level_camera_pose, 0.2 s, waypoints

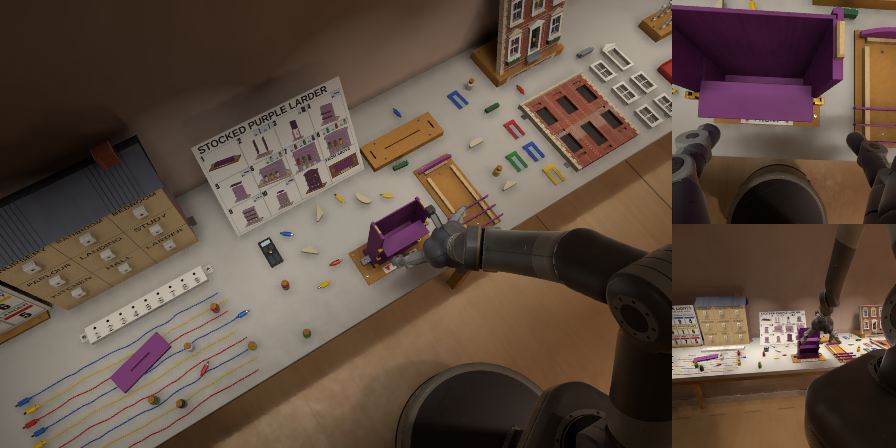R 225 1147 424, -22 91 37, 86 0 52, 141, tips 0 -83 176, 30 125 157, 0 81 178, -30 123 158. Base. Camera 1300, 0 92 39, 100 0 0
R556787356478591537586500552141t500500500i500500500m500500500r500500500 B500500500

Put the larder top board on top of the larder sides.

R563787361478591536586500552142t500499500r500501499
